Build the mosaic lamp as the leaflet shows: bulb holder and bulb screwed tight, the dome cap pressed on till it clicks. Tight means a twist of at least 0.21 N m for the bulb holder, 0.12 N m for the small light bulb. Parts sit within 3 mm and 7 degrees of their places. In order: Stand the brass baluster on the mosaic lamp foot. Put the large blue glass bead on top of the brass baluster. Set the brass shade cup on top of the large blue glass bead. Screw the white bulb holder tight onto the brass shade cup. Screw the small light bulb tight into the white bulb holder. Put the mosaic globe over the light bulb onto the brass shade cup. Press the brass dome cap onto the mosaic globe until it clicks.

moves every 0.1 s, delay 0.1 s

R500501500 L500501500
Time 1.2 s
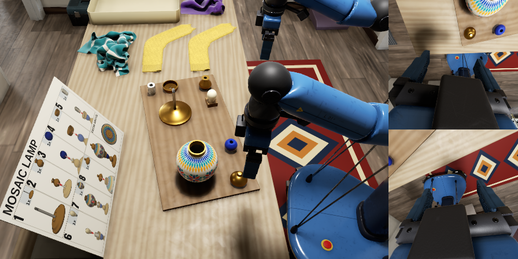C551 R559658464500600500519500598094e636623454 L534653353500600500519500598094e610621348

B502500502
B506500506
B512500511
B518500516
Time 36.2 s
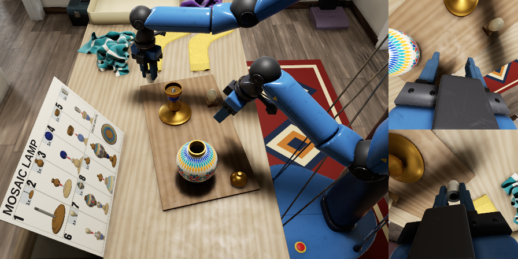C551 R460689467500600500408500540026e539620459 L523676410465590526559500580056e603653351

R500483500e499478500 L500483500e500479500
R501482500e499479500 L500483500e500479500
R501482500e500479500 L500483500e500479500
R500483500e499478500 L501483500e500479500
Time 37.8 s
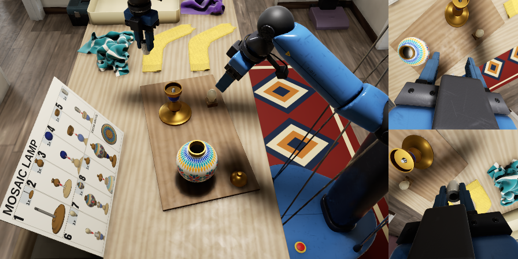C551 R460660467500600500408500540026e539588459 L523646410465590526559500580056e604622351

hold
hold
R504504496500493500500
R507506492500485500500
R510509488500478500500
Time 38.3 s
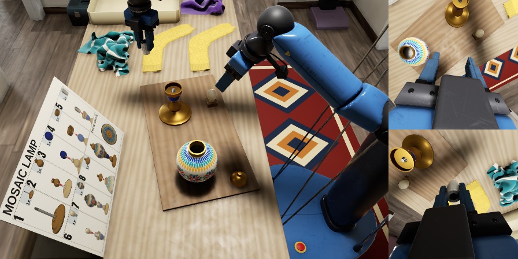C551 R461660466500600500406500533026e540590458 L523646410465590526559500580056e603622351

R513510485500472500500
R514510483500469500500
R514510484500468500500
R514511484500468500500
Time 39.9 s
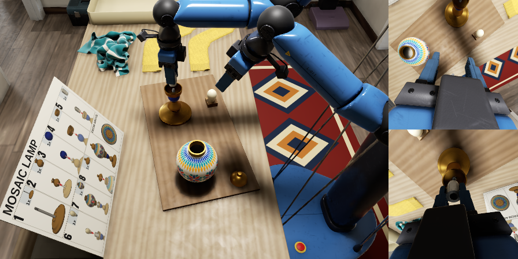C551 R483673441500600500484500401026e562610447 L523646410465590526559500580056e603622351

hold
hold
L501504500
R500504500
R500507500
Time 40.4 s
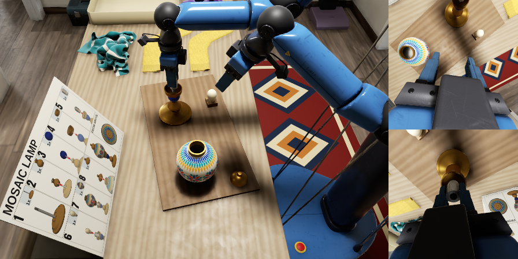C551 R483674440500600500485500401026e563610447 L523646410465590526559500580056e604622351

R499510499
R499511499
R499511500
R500508500
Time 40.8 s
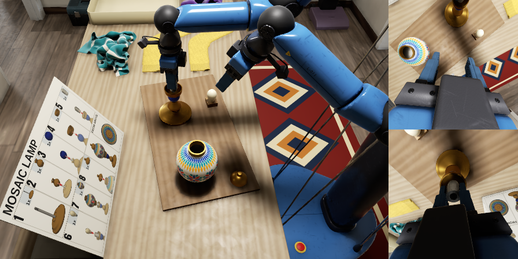C551 R483677440500600500485500401026e562609447 L523646411465590526559500580056e604622351

hold
hold
hold
R500506499500525500500
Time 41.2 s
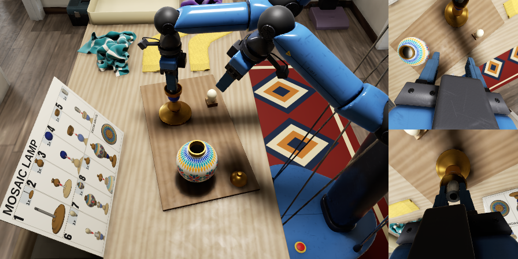C551 R483677440500600500485500401026e562609447 L523646411465590526559500580056e604622351

R500506499500549500500
R500506499500557501500
R499506499500559500500
R499506499500560500500
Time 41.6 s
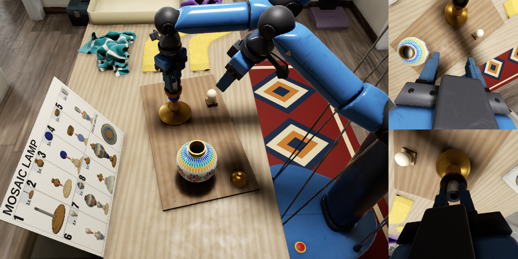C551 R483677440500600500418501443026e561609447 L523646411465590526559500580056e604622351

R499506499500559501500
R499505499500559501500
R499505499500559501500
R498505499500559501500
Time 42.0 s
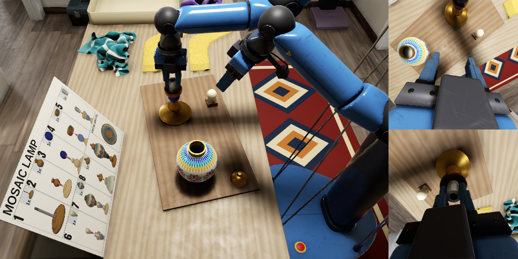C551 R483677440500600500404500528026e562609447 L523646411465590526559500580056e604622351

R498505499500559501500
R498505499500559501500
R498505499500559501500
R498505499500559500500
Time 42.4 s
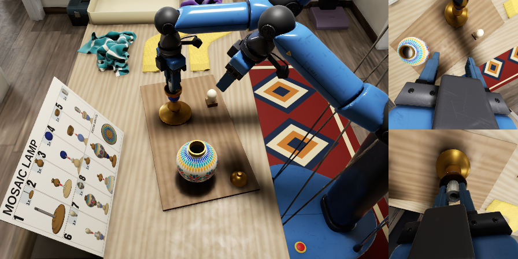C551 R483677440500600500452500588026e562609447 L523646411465590526559500580056e604622351

R498505499500559500500
R498505499500559501500
R498505500500559501500
R498505500500559500500
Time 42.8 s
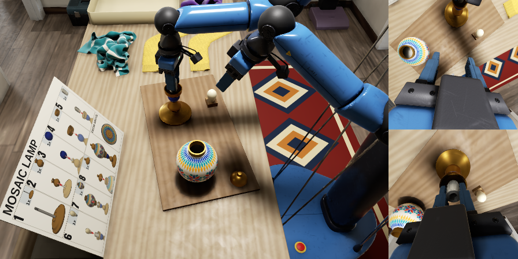C551 R483678440500600500549500587026e562609447 L523646411465590526559500580056e604622351

R498505500500559500500
R498505500500559500500
R499505500500559500500 L499504500
R499505500500559500500
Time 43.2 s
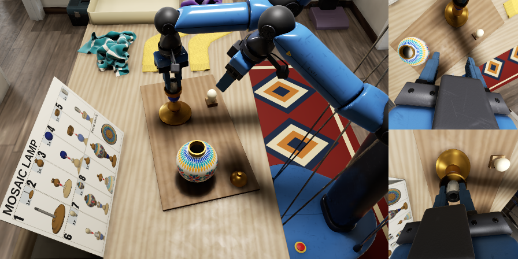C551 R483678440500600500599500517026e562609447 L523646410465590526559500580056e604622351

R499505500500559500500
R499505500500559500500
R499504500500559500500
R499504500500560500500
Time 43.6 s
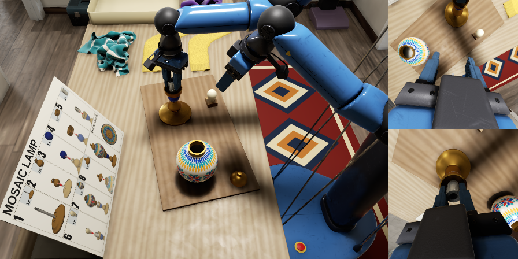C551 R483678440500600500574500433026e562609447 L523646410465590526559500580056e604622351

R499504500500555500515
R499504500500533500512
R499504500500511500500
hold
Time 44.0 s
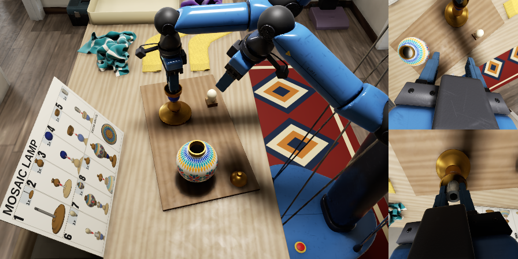C551 R483678440500600500531500405026e562609447 L523646410465590526559500580056e604622351

hold
hold
hold
hold
hold
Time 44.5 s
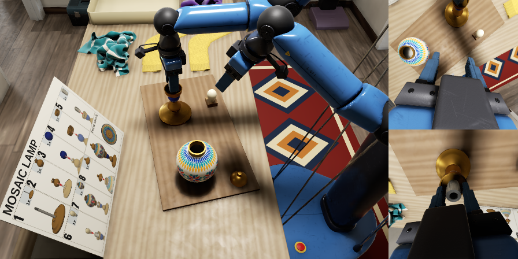C551 R482678440500600500531500405038e562609447 L523646410465590526559500580056e604622351

R500504500500475500500
R500504500500451500500
R500504500500443500500
R501504500500442500500
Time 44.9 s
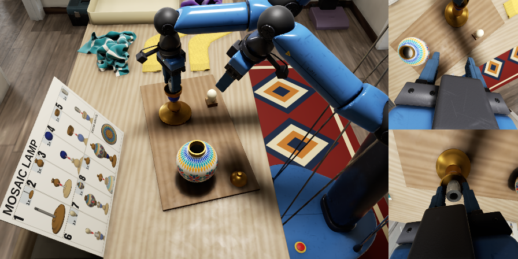C551 R482678440500600500571500430038e562609447 L523646410465590526559500580056e604622351

R501504500500442500500
R500503500500442500500
R500503500500441500500
R500503500500441500500
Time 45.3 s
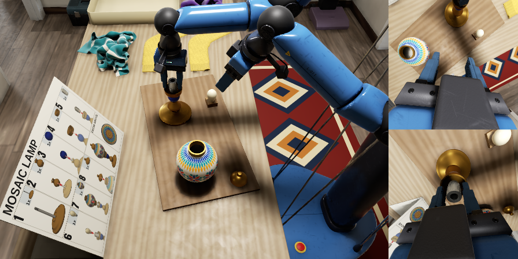C551 R483678440500600500599500512038e562609447 L523646410465590526559500580056e604622351

R500504500500442500500
R500504500500442500500
R500504500500442500500
R500503500500442500500
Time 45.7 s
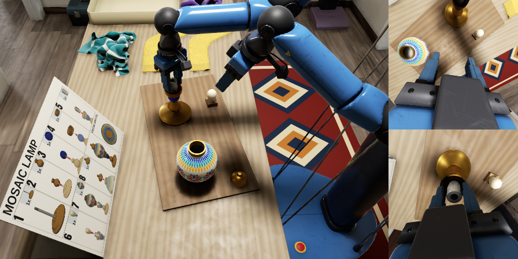C551 R483678440500600500553500585038e562609447 L523646410465590526559500580056e604622351

R500503500501442500500
R500503500501442500500
R500504499500442500500
R500504500500442500500
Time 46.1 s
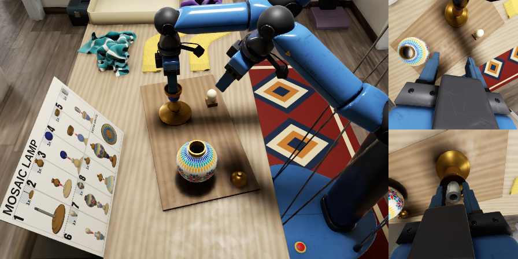C551 R483678440500600500467500594038e562609447 L523646410465590526559500580056e604622351

R501504500500441500500
R501504500500441500500
R500503500500442500500
R500503500500442500500
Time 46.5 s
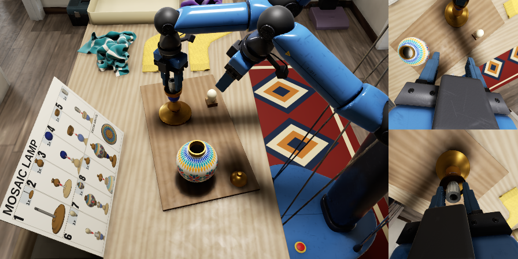C551 R483678440500600500405500532038e562609447 L523646410465590526559500580056e604622351

R500504500501442500500
R500504500501442500500
R500503500500442500500
R501503500500442500474
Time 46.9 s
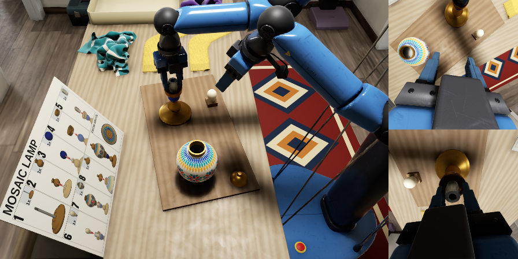C551 R482678440500600500415500447038e561609447 L523646410465590526559500580056e604622351

R501504500500442500500
R500504500500445500500
R500504500500466500500
hold
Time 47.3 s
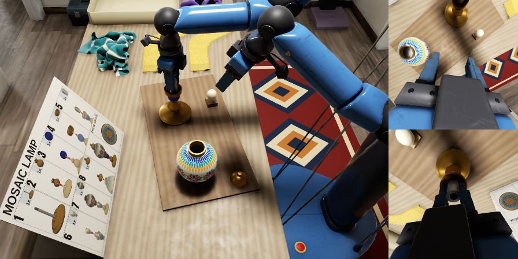C551 R483678440500600500481500402027e562609447 L523646411465590526559500580056e604622351

R499503499500498500500
R499503499500504500500
R499504500500525500500
R499504500500547500500
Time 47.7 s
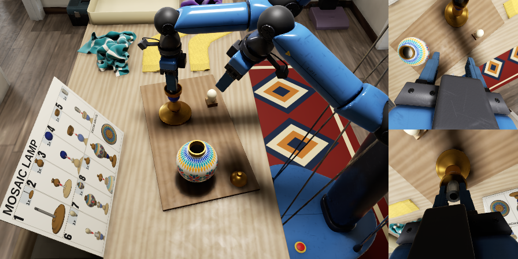C551 R483678440500600500478500402027e562609447 L523646411465590526559500580056e604622351

R499504499500557500500
R499504499500559500500
R499505499500559500500
R499505499500559500500
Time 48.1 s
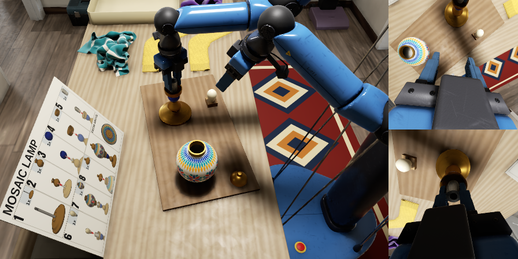C551 R483678440500600500418500443027e562609447 L523646411465590526559500580056e604622351

R499505499500559500500
R499505499500559500500
R499505499500559500500
R499505499500559500500
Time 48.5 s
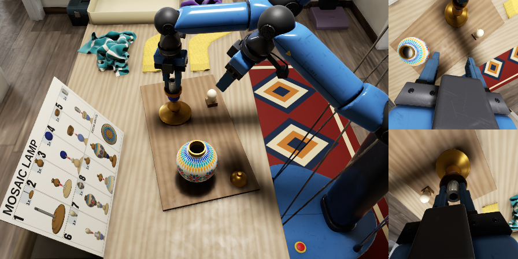C551 R483678440500600500408500539027e562609447 L523646411465590526559500580056e604622351

R498505499500559500500
R498505499500560500500
R498505499500559501500
R498505499500559501500
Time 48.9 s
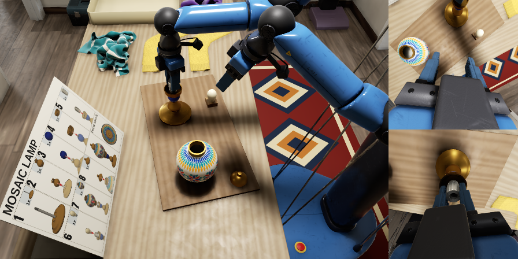C551 R483678440501600500462500593027e561609447 L523646411465590526559500580056e604622351

R498505499500559500500
R498505500500559500500
R498505500500559501500
R498505500500560501500
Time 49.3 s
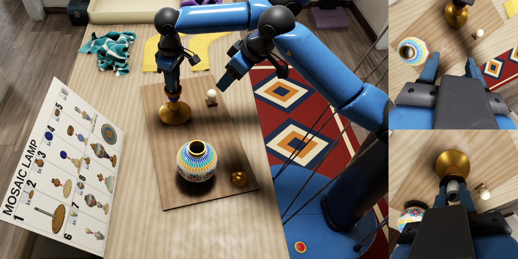C551 R483678440500600500548500587027e561609447 L523646410465590526559500580056e604622351

R498505500500559500500
R498505500500559500500
R499505500500559500500
R499505500500559500500
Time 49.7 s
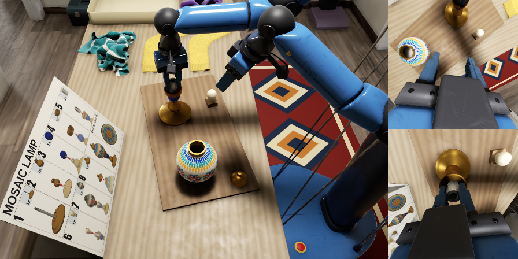C551 R483678440500600500600500505027e562609447 L523646410465590526559500580056e604622351

R499505500500559500500
R499505500500559500500
R499505500500559500500
R499505500500554500514
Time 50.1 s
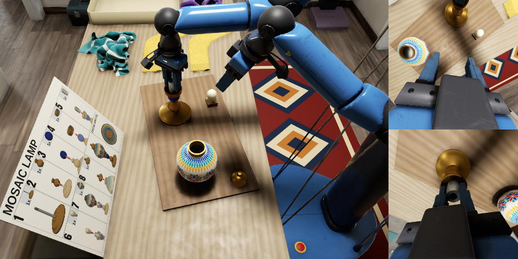C551 R483678440500600500574500433027e562609447 L523646410465590526559500580056e604622351

R499505500500534500511
R499505500500512500500
hold
hold
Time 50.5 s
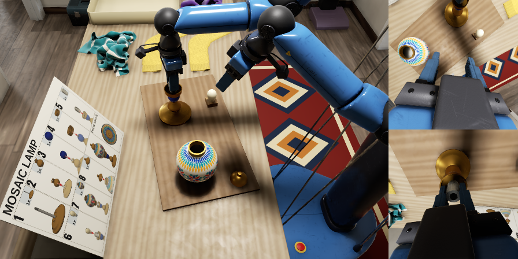C551 R483678440500600500530500405037e561609447 L523646410465590526559500580056e604622351

hold
hold
R501503500
hold
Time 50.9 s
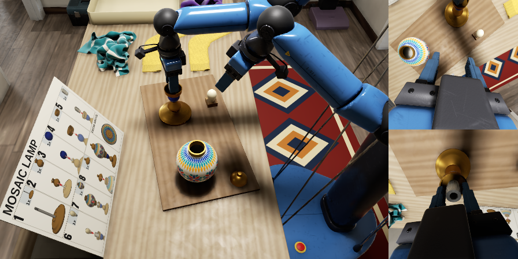C551 R482678440500600500530500405038e561609447 L523646410465590526559500580056e604622351

hold
hold
R500504500500475500500
R500504500500450500500
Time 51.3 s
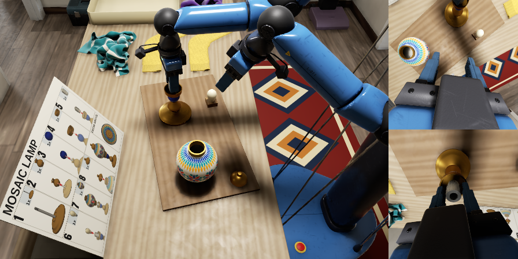C551 R483678440500600500536500407038e561609447 L523646410465590526559500580056e604622351

R500504500500443500500
R500503500500442500500
R501503500500441500500
R501503500500441500500
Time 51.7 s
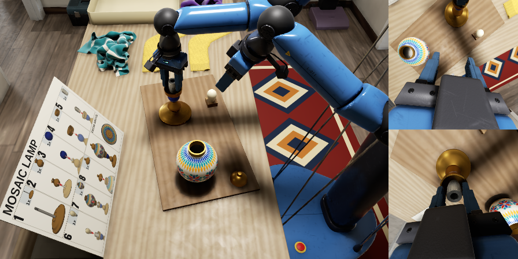C551 R483678440500600500595500468038e561609447 L523646410465590526559500580056e604622351

R500504500500442500500
R500504500500442500500
R500504500500442500500
R500504500500442500500
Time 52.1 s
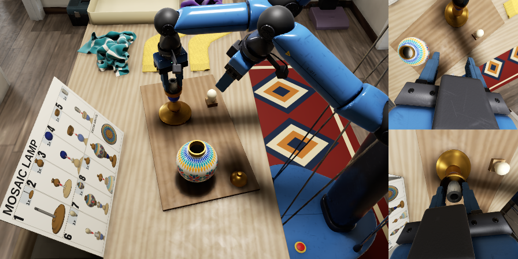C551 R483678440500600500584500554038e562609447 L523646410465590526559500580056e604622351

R500503500500442500500
R500503500500442500500
R500504500500441500500
R500504500500442500500
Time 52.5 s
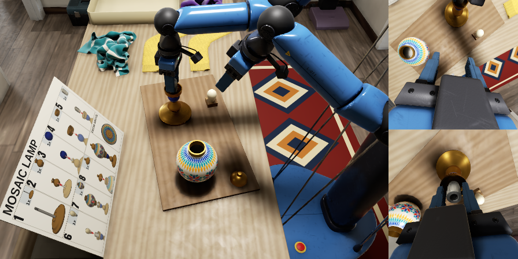C551 R483678440500600500511500599038e562609447 L523646410465590526559500580056e604622351

R500503500500442500500
R501503500501442500500
R500504500501442500500
R500504500500441500500
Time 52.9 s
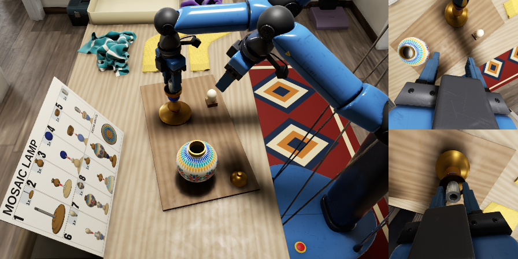C551 R483678440500600500429500571038e562609447 L523646410465590526559500580056e604622351

R500503500500441500500
R501504500500442500500
R501504500500442500500
R500503500500442500500
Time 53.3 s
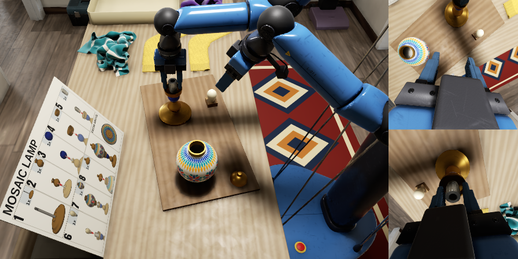C551 R483678440500600500403500478038e562609447 L523646410465590526559500580056e604622351

R500503500500441500500
R500504500500442500474
R500504500500442500500
R500503500500446500500
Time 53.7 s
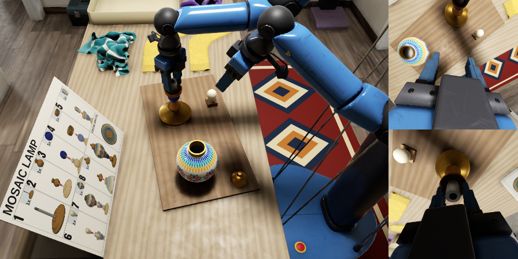C551 R483678440500600500447500415038e561609447 L523646410465590526559500580056e604622351

R500503500500466500500
R500504499
hold
R500504499500504500500
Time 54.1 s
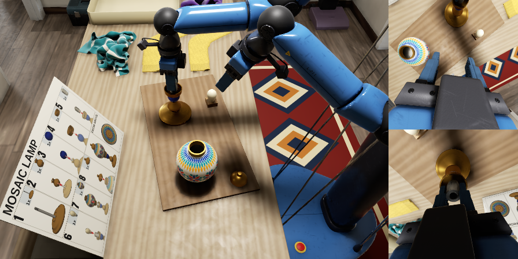C551 R483678440500600500485500401026e561609447 L523646411465590526559500580056e604622351

R500504499500525500500
R500504499500547501500
R500505499500557501500
R500505499500559500500
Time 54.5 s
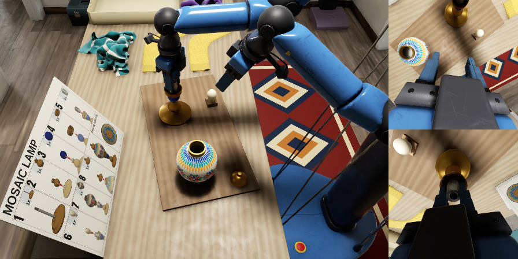C551 R483678440500600500441500419026e562609447 L523646411465590526559500580056e604622351

R500505499500559500500
R500505499500559500500
R499505499500559500500
R499505499500559500500
